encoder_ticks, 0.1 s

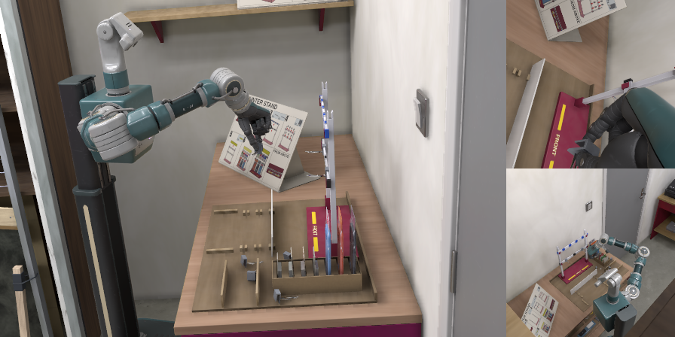R joints 111 53 -92 97 116 -70 -45, 542 -135 321, 24 -9 -97, 10 99 -7, 0, tips 16 38 124, 16 60 125, 6 45 63, -10 43 56, -22 42 51. Torso joints 664. Base. Camera 1059 -1730 903, -30 88 -36, 95 29 -8
3311,2654,1005,3154,3369,1253,1540,0,16,38,124,16,60,125,6,45,63,-10,43,56,-22,42,51,664,0,0,2048

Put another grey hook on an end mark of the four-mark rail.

3340,2634,992,3131,3317,1257,1656,0,18,48,121,18,48,121,6,45,63,-10,43,56,-21,41,51,664,0,0,2048
